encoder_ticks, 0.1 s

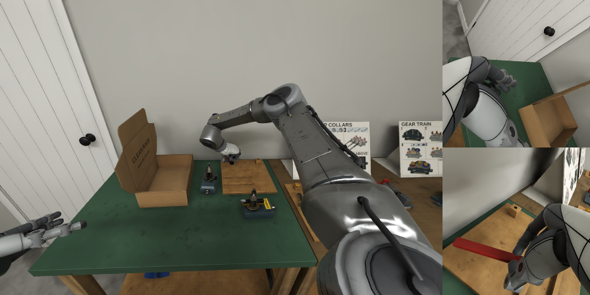R joints 97 60 -120 67 -98 79 -39, 698 -505 89, 25 -12 -96, -33 -94 3, 1, tips 18 38 122, 19 62 123, 7 48 68, -11 47 60. L joints 35 42 -9 142 -137 90 -48, 519 90 257, 43 -86 -29, -77 -51 37, 104, tips 9 10 133, 25 -112 135, 6 -113 135, -11 -113 131. Torso joints 708. Base. Camera 131 -53 573, 72 -50 -49, -57 -82 0
3148,2733,684,2811,928,2942,1608,1,18,38,122,19,62,123,7,48,68,-11,47,60,2451,2531,1951,3669,485,3074,1506,104,9,10,133,25,-112,135,6,-113,135,-11,-113,131,708,0,0,2048

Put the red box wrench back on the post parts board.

3090,2690,703,2703,995,2981,1643,0,20,61,111,24,40,109,7,48,68,-11,47,60,2450,2531,1951,3670,485,3073,1506,104,9,10,133,25,-112,135,6,-113,135,-11,-113,131,708,0,0,2048
